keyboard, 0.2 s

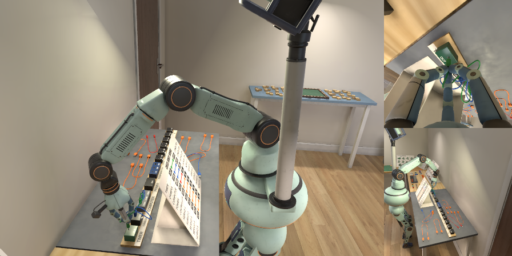R -212 749 828, 27 96 11, -40 1 92, 2, tips 0 -8 147, 9 5 147, -8 5 147. Base. Camera 843, 2 41 91, 100 -4 0

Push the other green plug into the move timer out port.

> d5 w1 j3 x2
